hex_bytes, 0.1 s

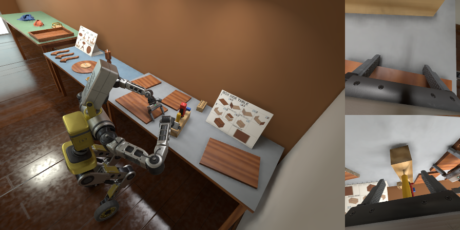R 93 902 901, 28 76 59, -90 0 43, 92. L -21 1022 1118, 44 81 -39, -66 0 -75, 110. Base. Camera 1780, 6 66 75, 100 -9 0

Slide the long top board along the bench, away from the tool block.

80080080080080080029E76080578D800800800000800800800
